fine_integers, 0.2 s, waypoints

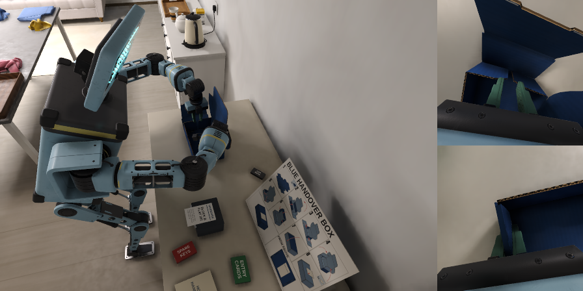R 478 -44 27, -36 -2 -93, -5 100 0, 9. L 500 192 83, 2 0 -100, 99 16 2, 27. Base. Camera 335 -793 997, 19 63 -75, 97 -25 3
47831,-4383,2662,734,-27712,181,931,49976,19189,8323,20199,23831,156,2660,0,0,0

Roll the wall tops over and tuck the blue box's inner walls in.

47780,-4576,1262,645,-27692,124,1632,49807,19236,7504,20433,23801,16,2741,-79,11,0
